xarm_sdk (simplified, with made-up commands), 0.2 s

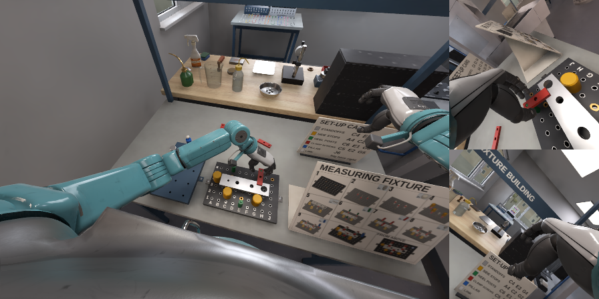R 502 -269 384, 56 0 -83, 83 0 56, 65, tips 15 6 125, 24 87 125, 7 87 126. L 424 -46 108, 1 -2 -100, -8 100 -2, 34, tips 15 -22 124, 24 -71 125, 6 -71 125. Base. Head 14 53. Camera 97 18 660, 58 15 -80, 25 -97 0
right.set_servo_cartesian([501.6, -269.1, 384.3, 145.8, 0.1, 89.9])
right.set_gripper_position(579)
right.move_thumb(15.0, 6.3, 124.6)
right.move_index(24.2, 86.5, 125.5)
right.move_middle(6.6, 86.9, 125.6)
left.set_servo_cartesian([423.9, -45.9, 108.1, -178.8, 0.6, -175.5])
left.set_gripper_position(298)
left.move_thumb(15.0, -22.3, 124.1)
left.move_index(23.9, -70.9, 125.4)
left.move_middle(6.1, -71.0, 125.1)
base.move(0.0, 0.0, 0.0)
head.move(14.3, 53.5)

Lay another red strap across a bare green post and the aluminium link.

right.set_servo_cartesian([501.5, -268.9, 384.4, 145.8, 0.1, 89.9])
right.set_gripper_position(584)
right.move_thumb(15.1, 6.4, 124.6)
right.move_index(24.2, 86.3, 125.5)
right.move_middle(6.6, 87.1, 125.6)
left.set_servo_cartesian([446.2, -10.9, 118.6, -178.8, 0.4, -166.4])
left.set_gripper_position(302)
left.move_thumb(15.2, -21.6, 124.2)
left.move_index(23.9, -71.0, 125.4)
left.move_middle(6.1, -70.4, 125.0)
base.move(-0.1, 0.0, 0.0)
